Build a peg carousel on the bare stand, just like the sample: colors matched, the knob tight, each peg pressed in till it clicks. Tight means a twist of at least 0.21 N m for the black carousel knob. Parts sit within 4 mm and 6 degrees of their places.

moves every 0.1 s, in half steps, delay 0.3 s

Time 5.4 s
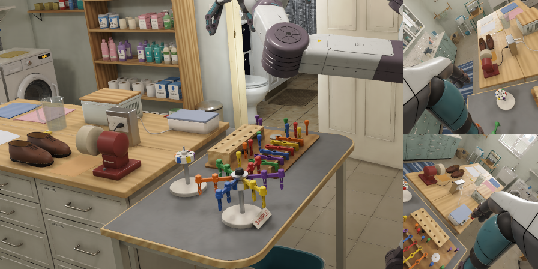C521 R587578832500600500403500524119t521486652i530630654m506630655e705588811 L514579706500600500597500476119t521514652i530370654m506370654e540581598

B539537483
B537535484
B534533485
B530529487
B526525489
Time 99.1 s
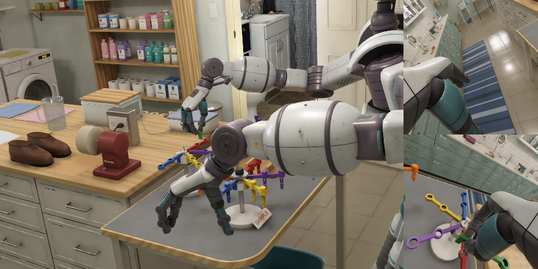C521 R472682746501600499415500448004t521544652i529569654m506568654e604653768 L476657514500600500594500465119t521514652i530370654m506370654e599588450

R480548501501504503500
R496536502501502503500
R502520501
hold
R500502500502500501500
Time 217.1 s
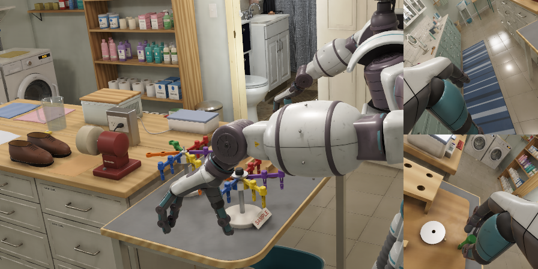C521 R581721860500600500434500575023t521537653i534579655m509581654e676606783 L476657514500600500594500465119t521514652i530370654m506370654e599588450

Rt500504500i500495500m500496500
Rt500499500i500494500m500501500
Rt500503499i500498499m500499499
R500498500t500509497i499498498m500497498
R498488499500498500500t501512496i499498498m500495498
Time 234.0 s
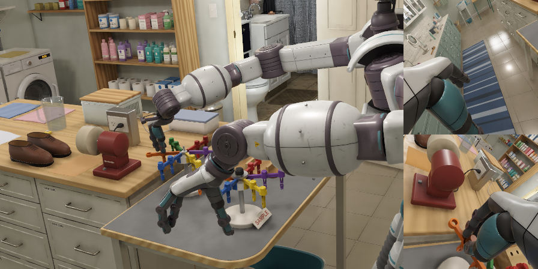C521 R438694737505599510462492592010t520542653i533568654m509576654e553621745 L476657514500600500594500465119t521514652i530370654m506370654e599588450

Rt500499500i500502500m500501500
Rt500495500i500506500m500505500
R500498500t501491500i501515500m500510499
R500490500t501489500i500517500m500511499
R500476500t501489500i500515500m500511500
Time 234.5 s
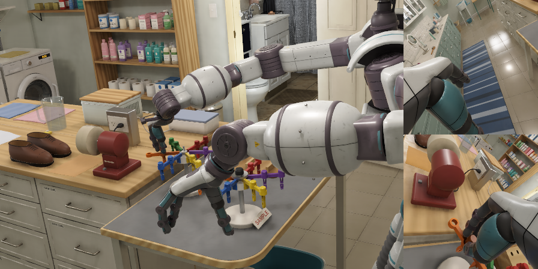C521 R438695737505599510462492592014t520540653i533569654m509578655e553622745 L476657514500600500594500465119t521514652i530370654m506370654e599588450

R500456500t501489501i500512501m500510501
R502444501t501489500i500511500m500510500
R502446501i500508500m500507500
R500460500498500499500t500496500m500503500
R498478499e499484502
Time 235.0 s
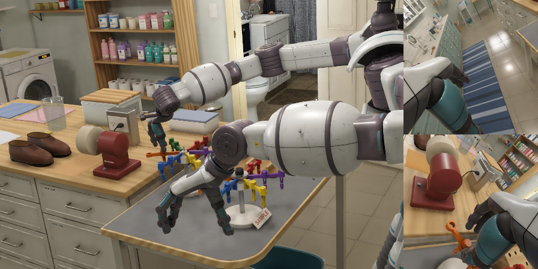C521 R438690737505599510462492592046t521525653i534590654m509593654e553620746 L476657514500600500594500465119t521514652i530370654m506370654e599588450

Rm500499500
hold
R500500500m500499500
hold
Rt500497500i499505501m499494498
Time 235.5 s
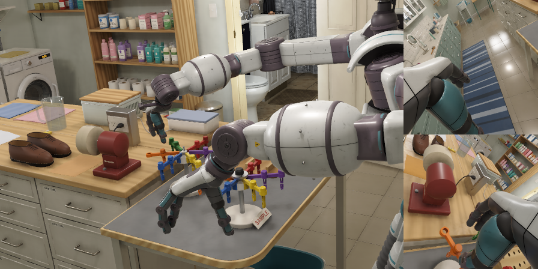C521 R438681737505599510462493592060t521518653i534598654m509599654e553615747 L476657514500600500594500465119t521514652i530370654m506370654e599588450

Rt500487501i495516502m498479486
Rt500477501i493523501m498463465
Rt501477499i493524498m500464449
Rt500481497i492516496m501481458
Ri497508497m500494476
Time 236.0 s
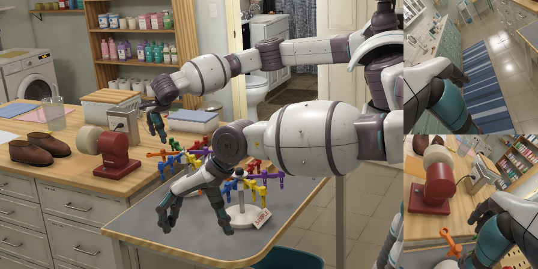C521 R438681737505599510462493592066t521510654i531609656m508583645e553615747 L476657514500600500594500465119t521514652i530370654m506370654e599588450

Ri497502499m501499490
hold
Rm501499498
hold
hold
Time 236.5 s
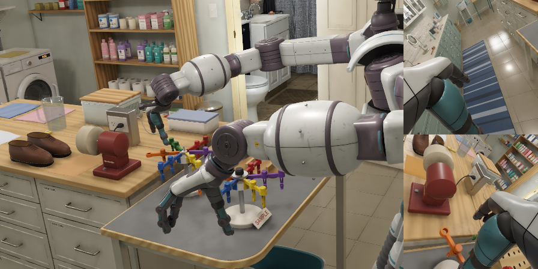C521 R438681737505599510462493592084t521487652i523627654m508555594e553615747 L476657514500600500594500465119t521514652i530370654m506370654e599588450

R515502510500504500500t500506501i499499500
R534506524499508502500t500509501i499495501
R562510543499516502500t500512501i499492501
R585514559498522503500t500511500i500491501e561506559
R601518568498526503500t500511500i500490500e574506566
R608520573498528503500t500511500i500490500e579508565
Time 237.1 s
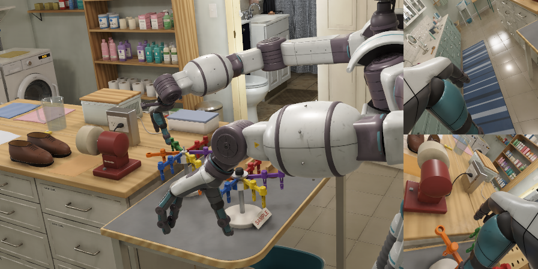C521 R442682740505599509465493594076t521493653i521625654m509554593e555616749 L476658514500600500594500465119t521514652i530370654m506370654e599588450

R608520573498530503500t500510499i500490500e583510560
R610518574497530501500t500510495i500490500e585508557
R610518574497530501500t502511487i501490494e586508552
R610522574497530501500t503511482i502489488e586508548
R605526573496528502500i503490484e586508540
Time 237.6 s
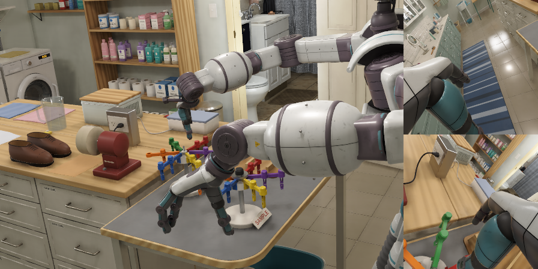C521 R468686757502600507489493599050t521511653i521609654m509554593e574618765 L476657514499600500594501465119t521514652i530370654m506370654e599588450

R602536571497528501500t501504492i503491487e583510535
R597552567497526501500t500504498i501497493e577516529
R593570559496524499500t500501499i500500499e572522523
R587574560497524501500t500503499i500499499m500500499e568520518
R584576558497524501500t500498500m499500500e561518513
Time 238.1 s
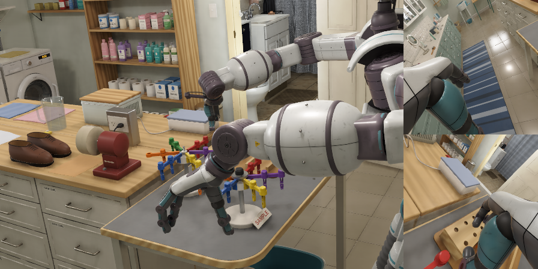C521 R495693775501600504514496599028t524524634i525591636m509554593e597620777 L476657514499600500594501465119t521514652i530370654m506370654e599588450

R583580555497522501500t500501500m499500500e558520511
R575572550497520501500m500500501e552516509
R557554540499516502500m501500500
R541536526500510500500
R519516511500506500500
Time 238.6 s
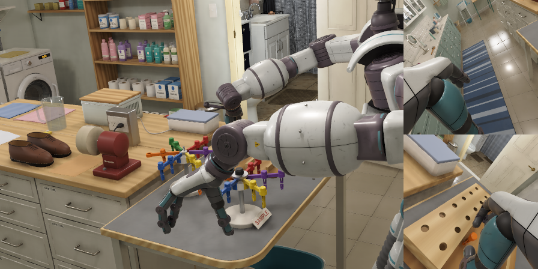C521 R517713789500600501533499594026t524526633i525590635m508554593e614625782 L476657514500600500594500465119t521514652i530370654m506370654e599588450

hold
hold
hold
R501514503t500501500i500499500
R499526504t500505500i500495500
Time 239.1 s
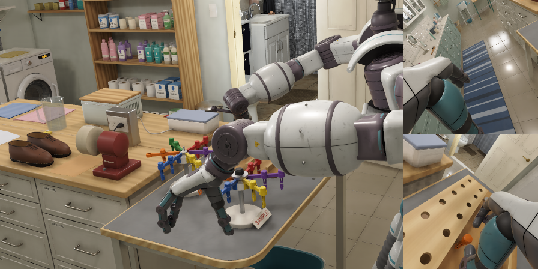C521 R524719794500600500540500592025t524527633i525590635m509554593e620627783 L476657514500600500594500465119t521514652i530370654m506370654e599588450

R499530504
R498522503i501495500
Rt500502500i501495500
R500504500i501495500
Rt499502500i500496500
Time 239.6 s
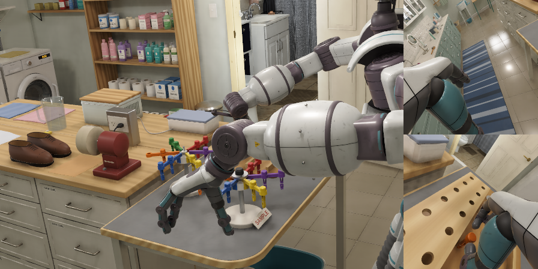C521 R524723795500600500540500592018t524531633i525586635m509554593e619629782 L476657514500600500594500465119t521514652i530370654m506370654e599588450

Rt500503500i500496500
Rt500503500i500496500
Rt500503500i500496500
Rt500503500i501496500
Rt500504500i501496500
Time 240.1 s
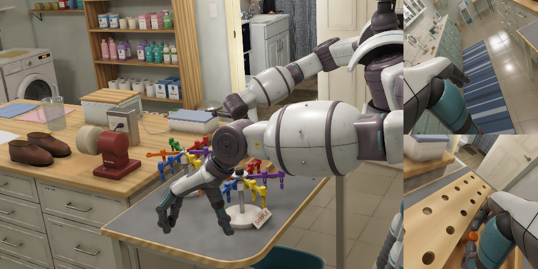C521 R524724795500600500540500592012t524534633i526579635m509554593e618629782 L476657514500600500594500465119t521514652i530370654m506370654e599588450

Rt500499500i500500501
R500498500t500501499i500498499m500500499
R500488500t501505497i501495497m500499496
R500472500t501508497i501493496
R500446500m500500496
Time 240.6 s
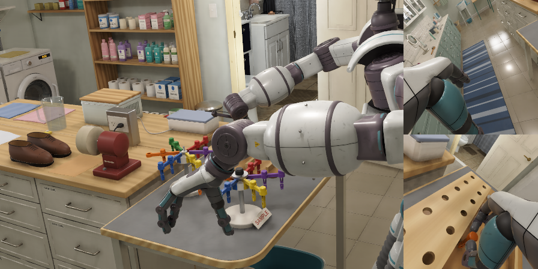C521 R524724795500600500540500592008t524536634i527575636m509554593e619629782 L476657514500600500594500465119t521514652i530370654m506370654e599588450

R500426500t501508497i501492497m500500496e512466511
R495412497498498499500m500500496e508462510
R482410490m500500496e498466506
R457414478498494499500t501507498m500500496
R432422465500492500500
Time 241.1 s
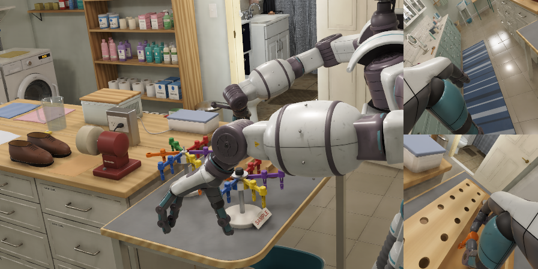C521 R524712795500600500540500592005t524538632i527574635m509554587e621626783 L476657514500600500594500465119t521514652i530370654m506370654e599588450

R409428452501488498500m500500496
R395430444501486498500e410484479
R387430441500484500500e402480473
R387432441500484500500m500502499e401480468
R389436440500486500500e401482460
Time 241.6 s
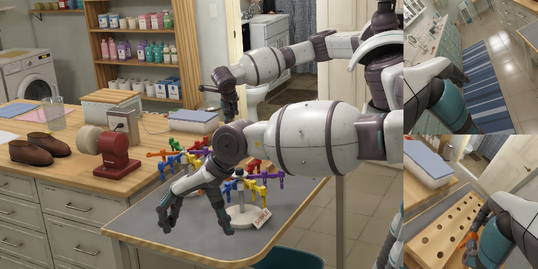C521 R509692787500600500533500594005t524538633i527574635m509554581e612620783 L476657514500600500594500465119t521514652i530370654m506370654e599588450

R387444438500486500500e400482455
R384460436500484500500e399486449
R380478434500482500500e397492441
R376492433502482501500e397496431
R373496434501484503500e398496422
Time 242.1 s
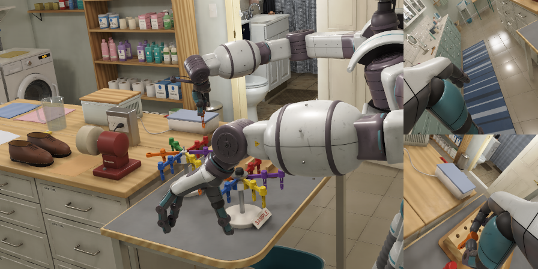C521 R480675772501600500520500598006t524538633i527574635m509556579e587615773 L476657514500600500594500465119t521514652i530370654m506370654e599588450

R374508432501484503500e400500413
R376514433501484503500e404502407
R382522435502484504500e412506402
R392530442502484504500e420510401
R417530455502488504500e441512420
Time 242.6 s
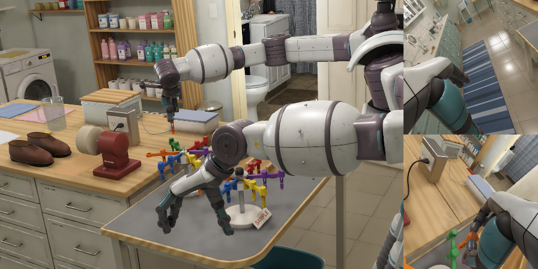C521 R448674754502600499506501600006t524538633i527574635m509556579e560613754 L476657514500600500594500465119t521514652i530370654m506370654e599588450

R445520471502492504500
R474512489
R493504500501498503500
hold
hold
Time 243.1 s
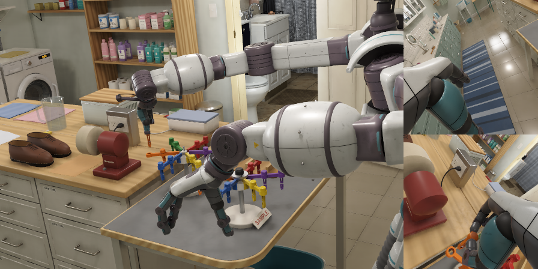C521 R426680742501600500496500600006t524538633i527574635m509556579e542615732 L475658514500600500594500465119t521514652i530370654m506370654e599588450

hold
hold
hold
R500500500
hold
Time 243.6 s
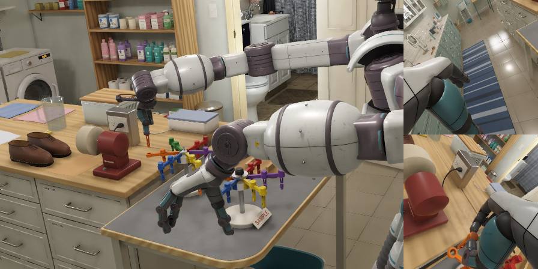C521 R426680743500600500495500600006t524538633i527574635m509556579e541615731 L476657514500600500594500465119t521514652i530370654m506370654e599588450

hold
hold
R495508494504500498500
R494516488508500496500
R493526483511500495500
R495532487511500495500
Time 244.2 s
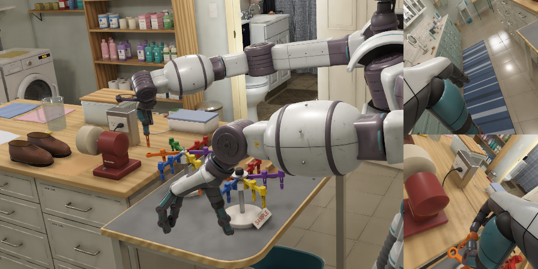C521 R426680743500600500495500600006t524538633i527574635m509556579e541615731 L476657514500600500594500465119t521514652i530370654m506370654e599588450

R498542492
R501550496
R502554501
R502554501
R503544499
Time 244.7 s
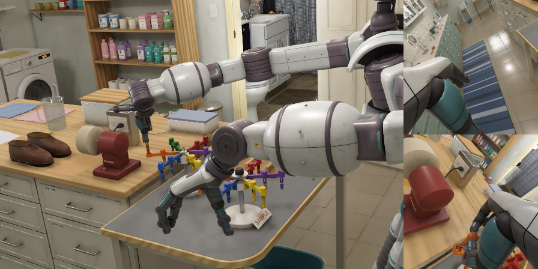C521 R425687740504600507495494600006t524538633i527574635m509556579e538619724 L476657514500600500594500465119t521514652i530370654m506370654e599588450

R501528498
R498510499
hold
hold
hold
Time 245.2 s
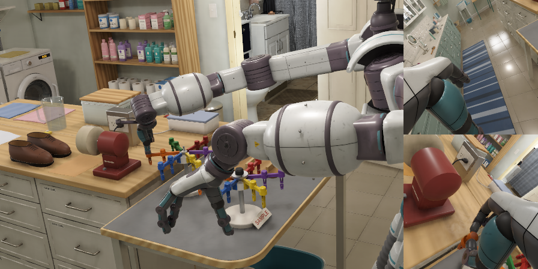C521 R425698740504600507495494600006t524538633i527574635m509556579e538625721 L476657514500600500594500465119t521514652i530370654m506370654e599588450

hold
hold
R500502500t500503499i501496498
Rt501500500i500499500
Rt500499500i500501500
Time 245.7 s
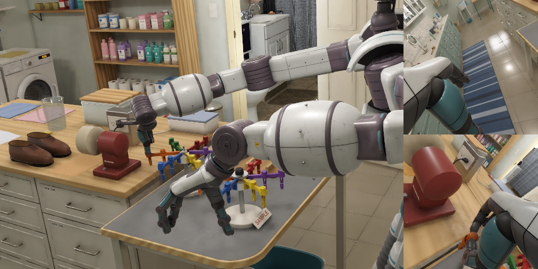C521 R425699740504600507495493600006t524538633i527574635m509556579e538625721 L476657514500600500594500465119t521514652i530370654m506370654e599588450

hold
Rt500499500i500501500
Ri500501500
Rt500495500i499505500m500500501
R500498500t500491500i499511499m500499506
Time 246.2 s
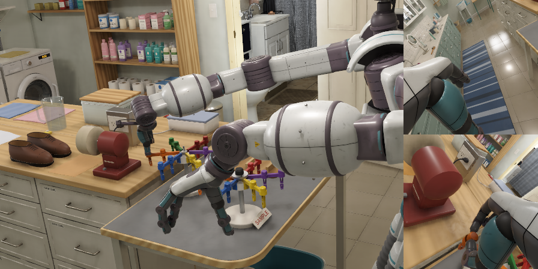C521 R425699740504600507495493600008t525537633i527575635m509556579e538626721 L476657514500600500594500465119t521514652i530370654m506370654e599588450

R500490500t500490500i499512499m500500507
R500478500t499490503i498512500m500500507e500482507
R500458500t497491509i498510506m500500507e501470513
R500442500t496492512i498507508m500499506
R500444500t498496507i498505507
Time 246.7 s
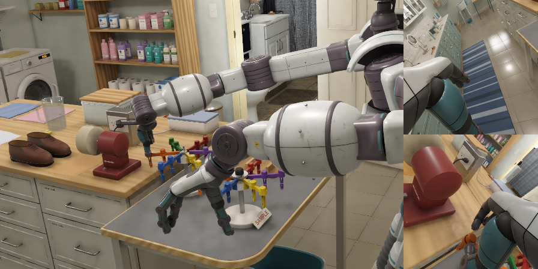C521 R425699740504600507495493600022t524528633i526585635m509555584e538625721 L476657514500600500594500465119t521514652i530370654m506370654e599588450

R502460501t499499502i499503505m500500502
R502480501t500500499i499502502
hold
Rt501499500
R498500499
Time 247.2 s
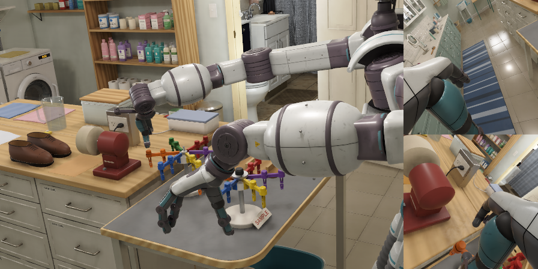C521 R425687740503600507495493600037t521518644i523598644m509554592e538619724 L476657514500600500594500465119t521514652i530370654m506370654e599588450

hold
Rt501497503i500504504m499500506
Rt502489507i502514509m498504525
Rt500479509i504520510m497530551
Rt493475505i505521505m498558552
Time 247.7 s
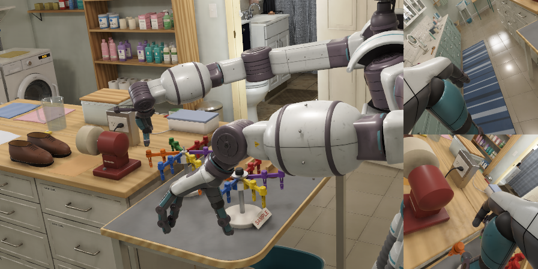C521 R425686740504600507495493600038t522518643i522598645m509555592e538618724 L476657514500600500594500465119t521514652i530370654m506370654e599588450

Rt499482502m499568533
Rt503491500i504509499
Rt503496499m500523501
hold
Ri501503499m500508499
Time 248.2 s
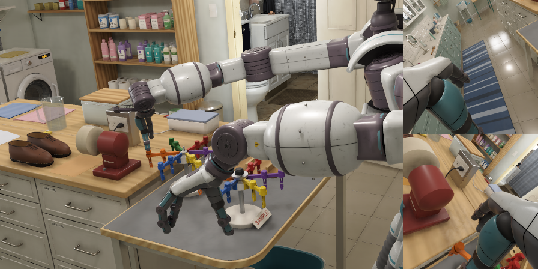C521 R425686740504600507495493600105t519490653i527625655m506607654e538618724 L476657514500600500594500465119t521514652i530370654m506370654e599588450

Ri501501500m500508498
Ri502492502m500508498
Ri504492503m500508498
Ri504492502m500508497
Ri503491502m500508497
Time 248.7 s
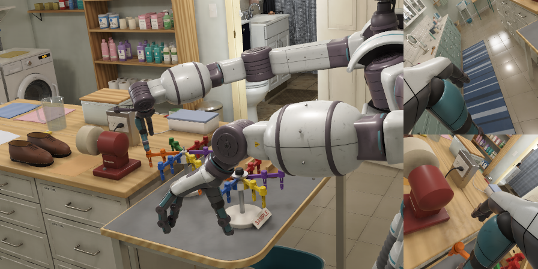C521 R425686740504600507495493600119t522486652i530630653m506634654e538618724 L476657514500600500594500465119t521514652i530370654m506370654e599588450

Ri503491502m500508498
Ri503491501
Ri502491501m500504499
Ri501491501m500504499
Ri500492500
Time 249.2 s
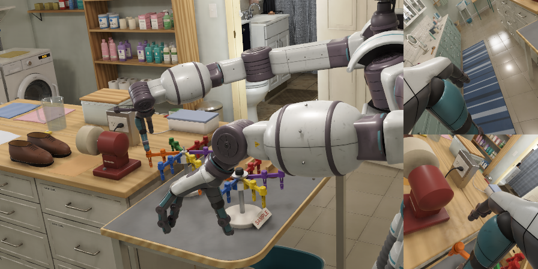C521 R425686740504600507495493600119t522486651i535615657m506647650e538618724 L476657514500600500594500465119t521514652i530370654m506370654e599588450

Ri499492500m500503499
Ri499492500m500503499
Ri499492500
Ri499492499
Ri499492499m500502500
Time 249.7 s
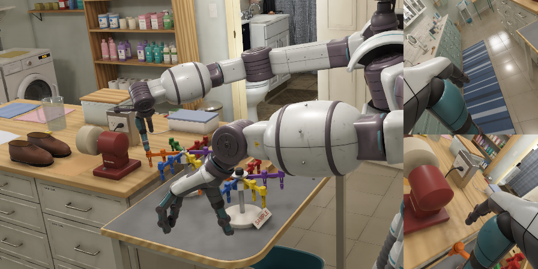C521 R425686740504600507495493600119t522486652i537601658m506653649e538618724 L476657514500600500594500465119t521514652i530370654m506370654e599588450

R502500501i499492499
Ri499492499m500502500
Ri498492499m500502500
Ri498492498m500502499
Ri499492498m500502499
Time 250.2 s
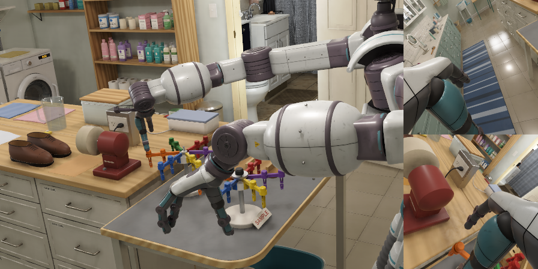C521 R425686740504600507495493600116t522486652i535589657m506657648e538618725 L476657514500600500594500465119t521514652i530370654m506370654e599588450

Ri499492498
Ri499492498e502522497
Ri499492497e505540496
Ri499492497e506546492
R500500500i499492497e504544491
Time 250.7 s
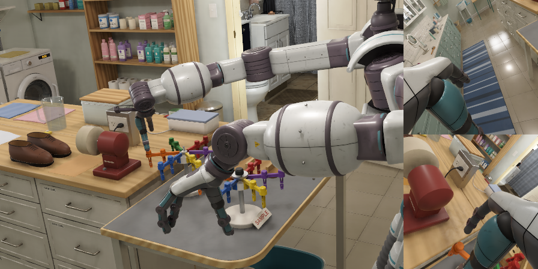C521 R425686740504600507495493600111t522486651i533576655m506660647e538618725 L476657514500600500594500465119t521514652i530370654m506370654e599588450

R500498500i499493497e504540488
Ri499493496e503542485
Ri499493496e504540483
Ri499493496e502540480
Ri499493496e500540478
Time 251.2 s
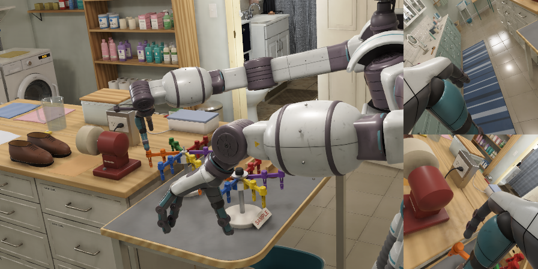C521 R425685740504600506495494600105t522486651i531563650m506660647e539628723 L476657514500600500594500465119t521514652i530370654m506370654e599588450

Ri499493496e502538477
Ri499493495e501536474
R502498501500500500500i499494496e503530478
R509492504499498502500i499496496e509520501
R521484508495496504500i500497497e525516534
